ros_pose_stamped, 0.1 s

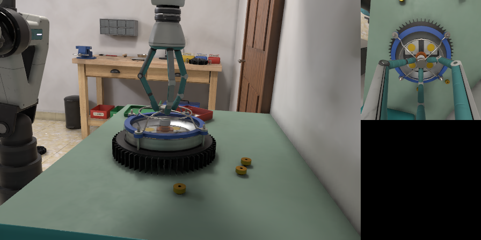R 535 -211 119, 0 0 -100, 98 -20 0, 35, tips 0 -23 199, 22 14 199, -19 11 199. Base. Camera 612 -910 294, -5 96 -28, 100 7 4
pose: {position: {x: 0.5355, y: -0.2108, z: 0.1187}, orientation: {x: -0.774, y: -0.633, z: -0.003, w: 0.001}}
gripper: {position: 0.0349}
thumb: {thumb_x: 0.0000, thumb_y: -0.0231, thumb_z: 0.1990}
index: {index_x: 0.0221, index_y: 0.0137, index_z: 0.1992}
middle: {middle_x: -0.0194, middle_y: 0.0112, middle_z: 0.1991}
base: {forward: 0.0000, left: 0.0000, turn_left: 0.000}

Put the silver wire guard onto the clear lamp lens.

pose: {position: {x: 0.5348, y: -0.2097, z: 0.1294}, orientation: {x: -0.763, y: -0.647, z: -0.003, w: 0.002}}
gripper: {position: 0.0350}
thumb: {thumb_x: 0.0000, thumb_y: -0.0237, thumb_z: 0.1990}
index: {index_x: 0.0217, index_y: 0.0132, index_z: 0.1992}
middle: {middle_x: -0.0188, middle_y: 0.0107, middle_z: 0.1991}
base: {forward: 0.0001, left: 0.0000, turn_left: 0.000}
